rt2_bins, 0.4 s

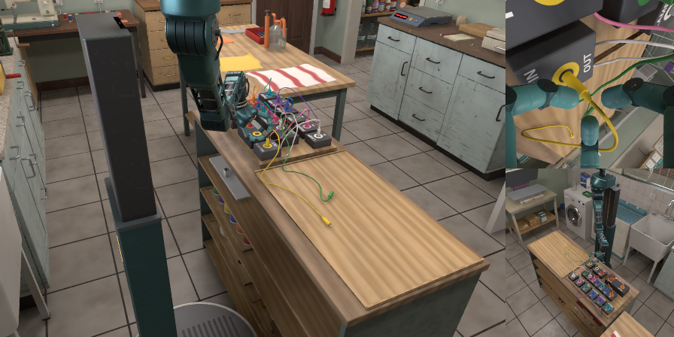R 425 285 978, 59 -45 -67, 53 -42 74, 25, tips 0 -20 136, 18 11 136, -19 11 136. Base. Camera -186 -933 1717, 35 76 -54, 91 -40 1

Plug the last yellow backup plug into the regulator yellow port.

0 117 137 160 128 128 128 212 128 128 128 127 128 128 128 128 128 128 128 128
